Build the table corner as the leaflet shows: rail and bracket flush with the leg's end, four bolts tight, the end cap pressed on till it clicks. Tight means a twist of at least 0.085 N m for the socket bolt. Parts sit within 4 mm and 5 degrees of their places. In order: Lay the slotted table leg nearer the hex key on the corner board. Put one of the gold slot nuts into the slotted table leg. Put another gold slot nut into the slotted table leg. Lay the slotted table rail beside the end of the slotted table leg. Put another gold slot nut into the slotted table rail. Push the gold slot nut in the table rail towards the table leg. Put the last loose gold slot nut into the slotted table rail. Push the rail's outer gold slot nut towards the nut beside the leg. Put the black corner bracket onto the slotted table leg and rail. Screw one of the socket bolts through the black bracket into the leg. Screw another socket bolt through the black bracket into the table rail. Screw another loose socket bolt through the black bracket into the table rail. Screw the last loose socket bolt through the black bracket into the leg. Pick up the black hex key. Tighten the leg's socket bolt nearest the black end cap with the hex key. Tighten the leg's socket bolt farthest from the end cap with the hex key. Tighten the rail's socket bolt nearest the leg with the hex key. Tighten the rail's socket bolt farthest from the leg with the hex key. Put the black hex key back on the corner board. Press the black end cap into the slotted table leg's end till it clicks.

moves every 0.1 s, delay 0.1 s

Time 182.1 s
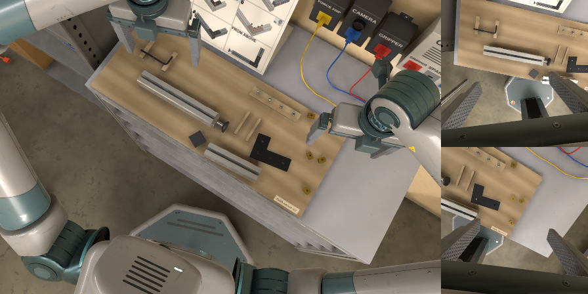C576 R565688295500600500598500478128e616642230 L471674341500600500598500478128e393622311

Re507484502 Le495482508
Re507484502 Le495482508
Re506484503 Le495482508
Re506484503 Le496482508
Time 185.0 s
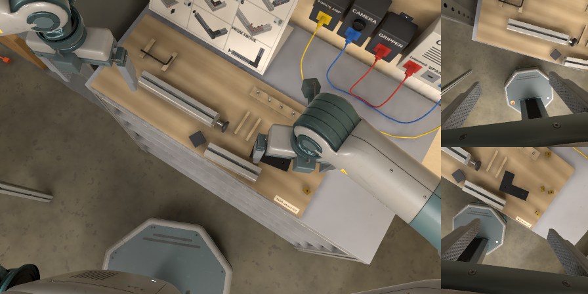C576 R538688287500600500599500484128e598628227 L441674327500600500599500484128e361605298

hold
hold
hold
hold
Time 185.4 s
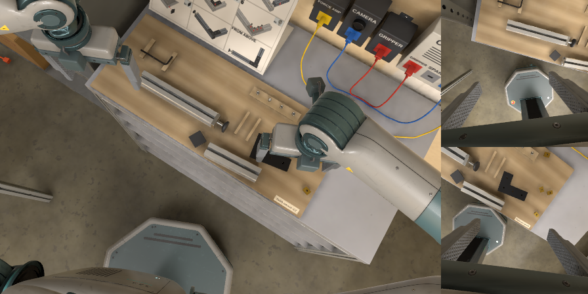C576 R538687286500600500599500484128e598627227 L440673326500600500599500484128e360604297

hold
hold
hold
hold
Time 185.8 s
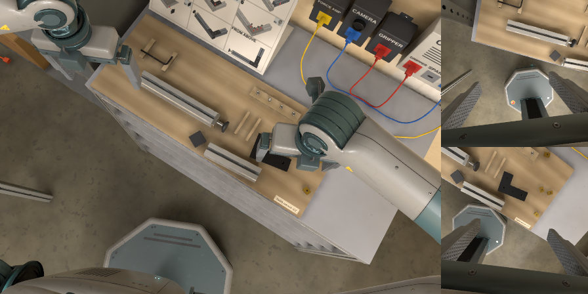C576 R538688287500600500599500484128e598627227 L441674327500600500599500484128e361605298

hold
hold
L498501499499499500500
L495504497499498500500e495509507
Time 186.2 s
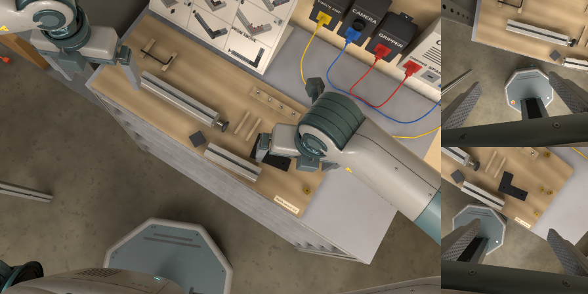C576 R538688286500600500599500484128e598627227 L441673327500600500599500484128e361605298

L491508494498496499500e489516510
L487512492497495499500e483523514
L483515491496493499500e479529516
L479517490495491499500e475535518
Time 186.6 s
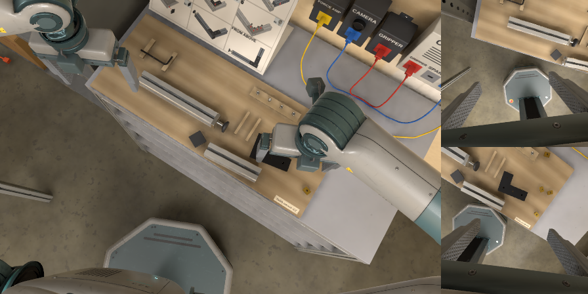C576 R538688286500600500599500484128e598627227 L438676325501600497599499489128e355611301

L475519490495488499500e470541518
L470521489495486499500e466547517
L466523489496484499500e463552515
L462525490496482500500e461555511
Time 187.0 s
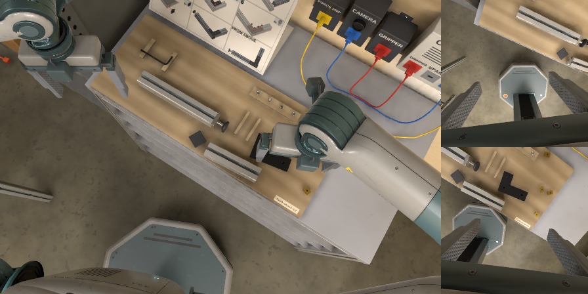C576 R538688286500600500599500484128e598628227 L430683322502600492600498503128e344626307

L458525491497480500500e460557507
L455526492498478501500e460558502
L453526492499476501500e458558496
L452526492500475502500e459556491
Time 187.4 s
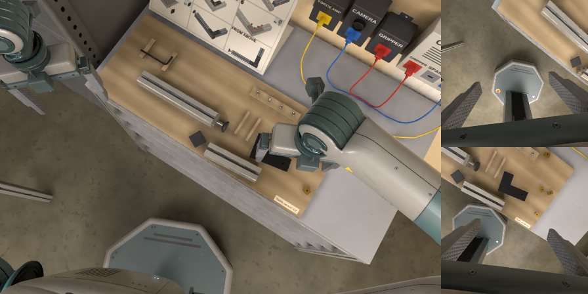C576 R538688287500600500599500484128e598628227 L416692320505599490596498527128e329645308

L451525492501474502500e460551485
L451523492502474503500e462546481
L452521491502474503500e465542478
L455519491503476504500e469537478
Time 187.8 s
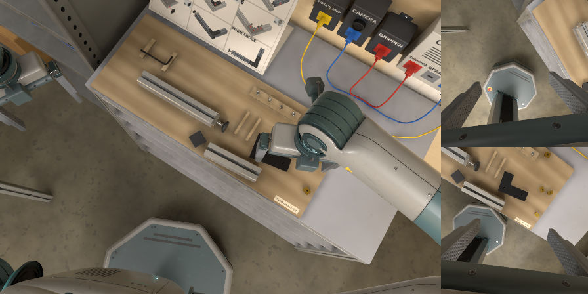C576 R538688286500600500599500484128e598628227 L399701318505600493583499555128e315661301

L458517491503477504500e474531478
L463514492503480504500e479525480
L468511492502482504500e482520482
L474508493502486503500e487515485
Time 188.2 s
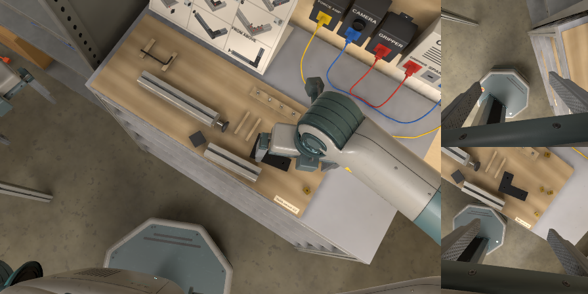C576 R538688286500600500599500484128e598628227 L385707315503600498566500575128e306671294

L482506494502490503500e490509489
L488503496501494502500e495506494
hold
hold
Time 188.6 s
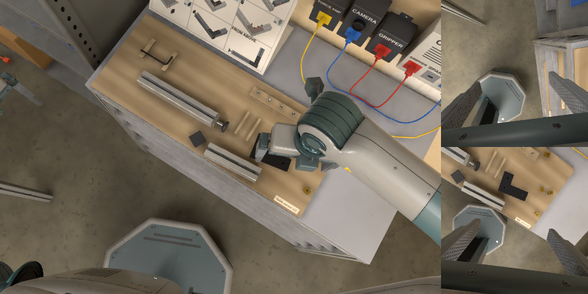C576 R538688286500600500599500484128e598627227 L379709314500600500556500583128e304673291

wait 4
L500499498
hold
hold
hold
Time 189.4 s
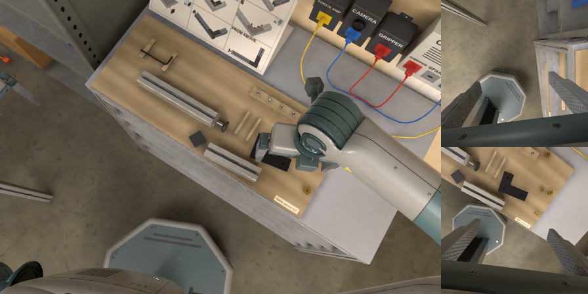C576 R538688286500600500599500484128e598627227 L378709314500600500556500583128e304673291

hold
R500499500500501500500
R500499502500502499500
R499499506500505498500e497499510
R498499510501508498500e495499514 L500499499
R497500515501511497500e493498519
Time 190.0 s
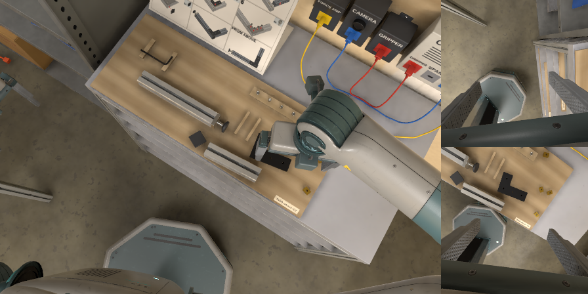C576 R538688287501600500598499482128e597627228 L379709313500600500556500583128e304673291

R495500519501514496500e491496523
R493500522502517496500e488496528
R491501526503519496500e487498531
R489502529503521495500e485500536
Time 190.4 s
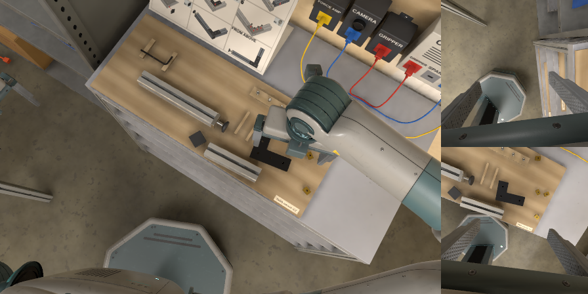C576 R536688295505600500593495464128e594626237 L379709314500600500556500583128e304673291

R486503532504523495500e483503541
R483505535504524496500e481505544
R478508538505526497500e479508546
R475510538506527498500e477512548
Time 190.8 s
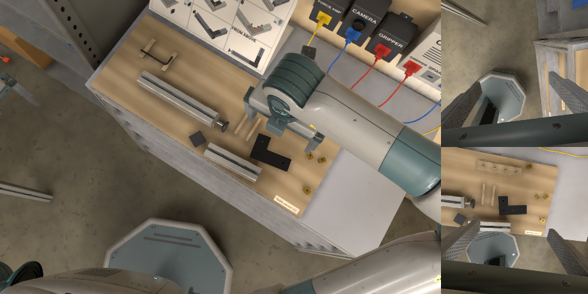C576 R531689306511599502580492440128e587627252 L378709314500600500556500583128e304673291

R471513539506528498500e475516550
R467515538507529499500e473520551
R463518537507530501500e471525551
R460520536507530502500e470529550
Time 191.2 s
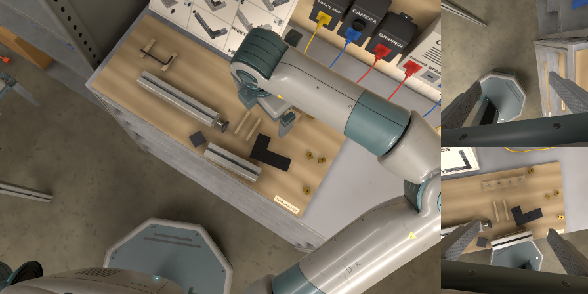C576 R521694320515599504555495417128e578632269 L378709314500600500556500583128e304673291

R458522533506530503500e469533548
R456524531505530504500e468536546
R455526527505530505500e468538542
R455527524504530505500e468540539
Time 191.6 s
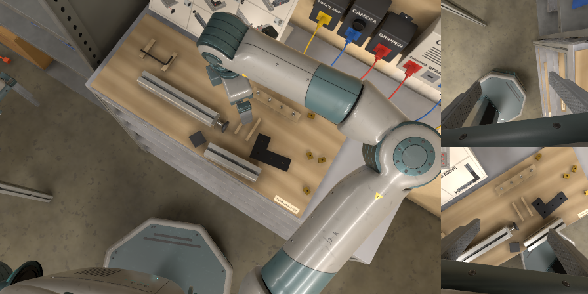C576 R507702332513599505522502402128e568644285 L378709314500600500556500583128e304673291

R455527520503529506500e468541535
R456526517502528506500e469541531
R459526514501526506500e471539526
R462524511501525506500e473537522
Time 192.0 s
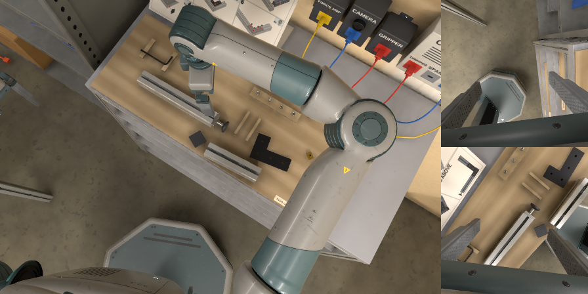C576 R491711340509600504487505401128e557657296 L378709314500600500556500583128e304673291

R465522508500523505500e474536519
R469520506500520505500e476533516
R473517504499518504500e480529512
R478515503499515504500e484525509
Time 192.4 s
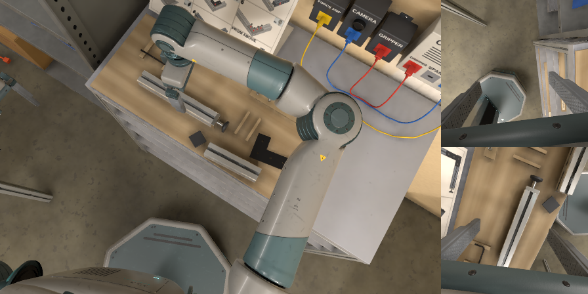C576 R479719343504600501461503408128e549668302 L378709314500600500556500583128e304673291

R482511501499512503500e486519507
R488508500500508502500e490517505
R492504499500505501500e493509503
R497502499e496505502
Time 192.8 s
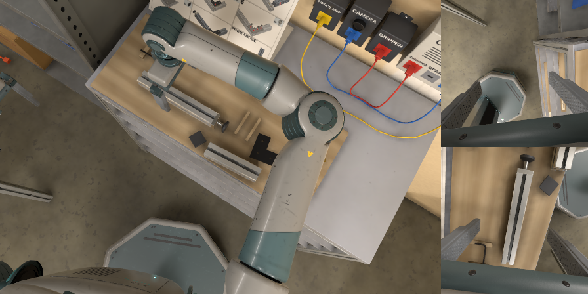C576 R473723344501600500449500414128e545674304 L378709314500600500556500583128e304674291

hold
hold
hold
hold
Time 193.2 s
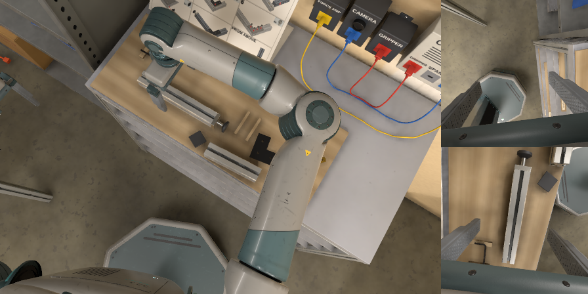C576 R473723344500600500447500415128e545674304 L378709314500600500556500583128e304673290

hold
hold
hold
R501498498
R502498497
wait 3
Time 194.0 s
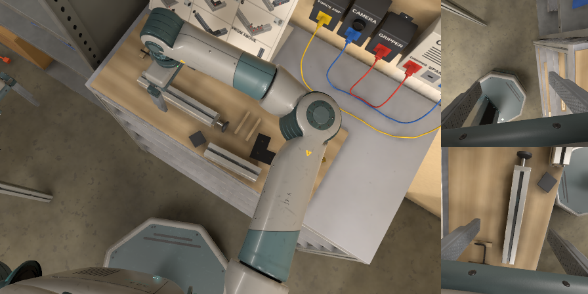C576 R473723344500600500447500415128e546674304 L378709314500600500556500583128e304673290

R500499499
hold
R500502499
R501508499e502497499
R501520499500500501460e505500498
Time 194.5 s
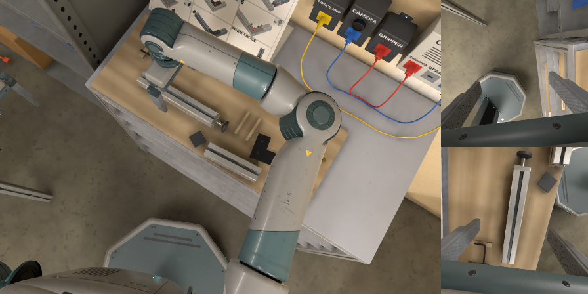C576 R473724344500600500447500415128e546674304 L378709314500600500556500583128e304673290

R501533499500500501460e505508498
R500539499500500501460
R500536499
R500523499
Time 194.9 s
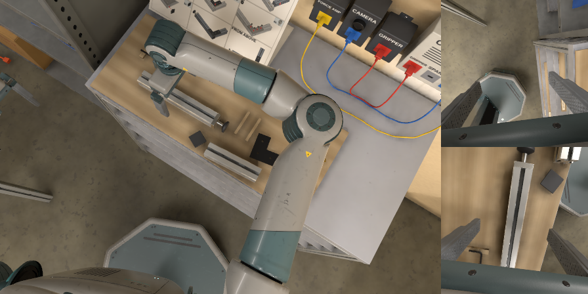C576 R473736344500600500447499415128e547677303 L378709314500600500556500583128e304674291

R501512499
R501503499501500500460
R501500499501500500466
hold
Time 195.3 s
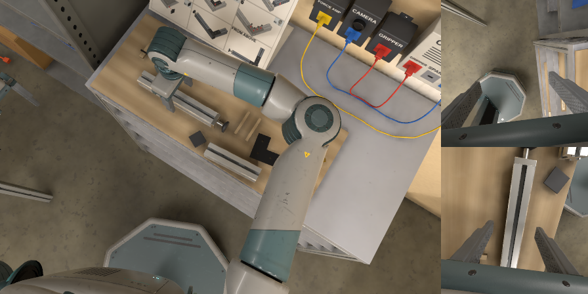C576 R473739344500600500447500415054e547679303 L378709314500600500556500583128e304674291

hold
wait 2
R501504498
R501509498
R501515498
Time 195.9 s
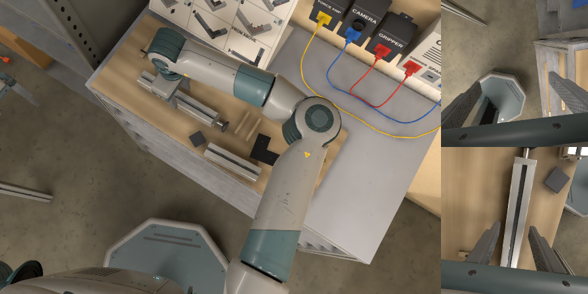C576 R473740344500600500447500415054e548680303 L378709314500600500556500583128e304674291

R501518499
R501518499
R501516499
R501510498
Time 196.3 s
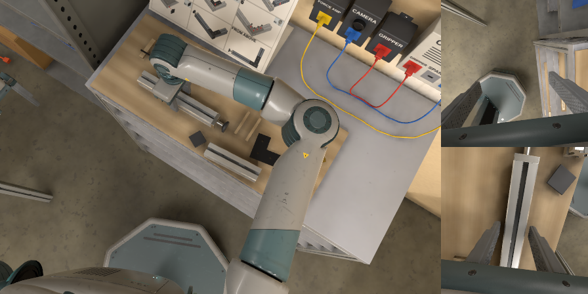C576 R473746344500600500447500415054e548684303 L378709314500600500556500583128e304674291

hold
hold
R500499499500500500460
R500499499500500500460
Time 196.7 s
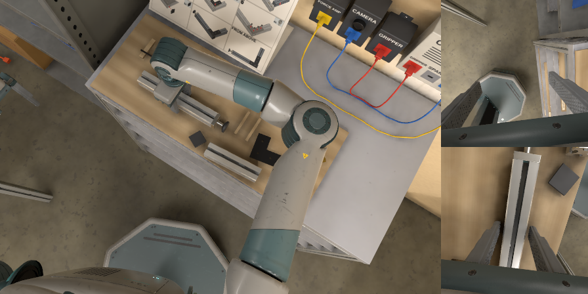C576 R473748343500600500447500415054e548684303 L378709314500600500556500583128e304674291

R500499499500500500460
R501499499500500500490
R501499499500500500490
R501499499500500500490
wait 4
R500493499
R500486499500498500500
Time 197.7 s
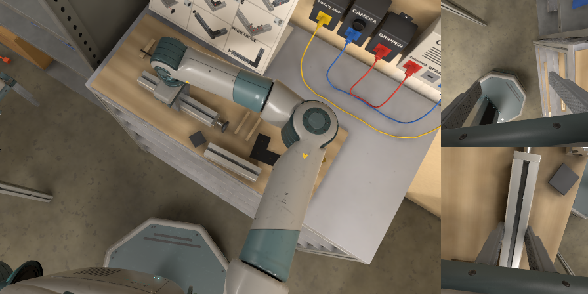C576 R473748343500600500447500415038e548684303 L378709314500600500556500583128e304674291

R498480499500492500500
R496478499500483500500
R493482500500473500500
R491488501500464500500
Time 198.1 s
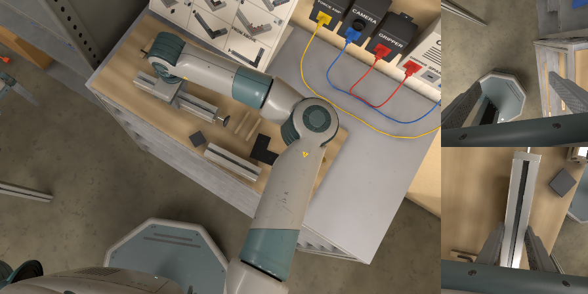C576 R472742344500600500462500407038e546681303 L378709314500600500556500583128e304674291

R489494501500458501500
R488497501500455501500
R488497500500455501500
R488497500501455500500
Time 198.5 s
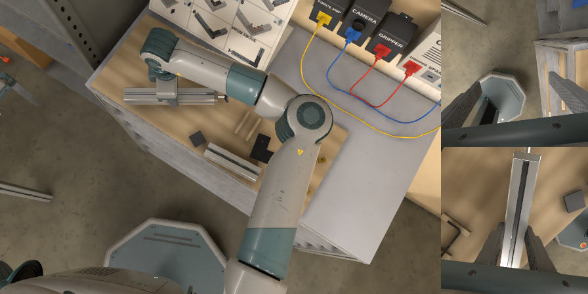C576 R467741344499600499513499401038e543680305 L378709314500600500556500583128e304674291

R488497500501455500500
R489498501501454500500
R488498501500454500500
R488498501500454500500
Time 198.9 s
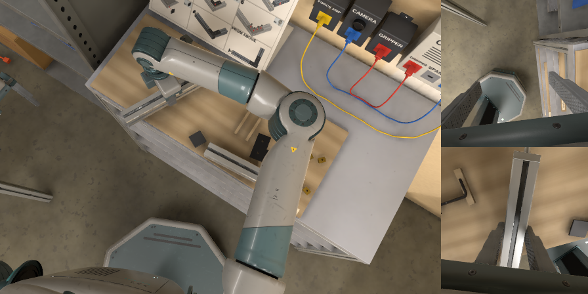C576 R463741345500600500563500422038e539680306 L378709314500600500556500583128e304674291

R488497501500454500500
R489497501500454500500
R489497500500454500500
R489497500500454500500
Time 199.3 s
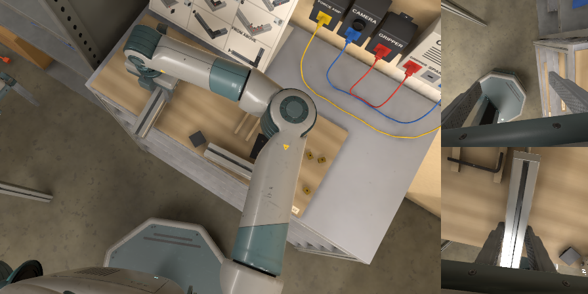C576 R459741346500600499592500461038e536679307 L378709314500600500556500583128e304674291

R488497501501454500500
R488497501501454500500
R488498501501454500500
R488497500500454500500
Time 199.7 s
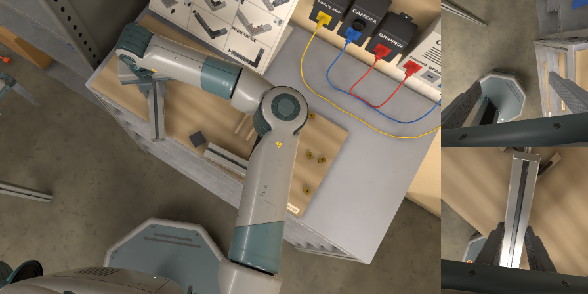C576 R455741347500600500598500522038e531679309 L378709314500600500556500583128e304674291

R488497500500454500500
R489497501500456500500
R491501501500461500500
R492505500500468500500
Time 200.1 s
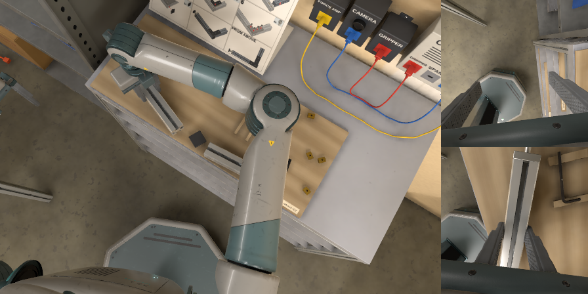C576 R451741347501600499573500568038e526679310 L378709314500600500556500583128e304674291

R495512499501479500500
R498516499501488500500
R500514499
R501509499
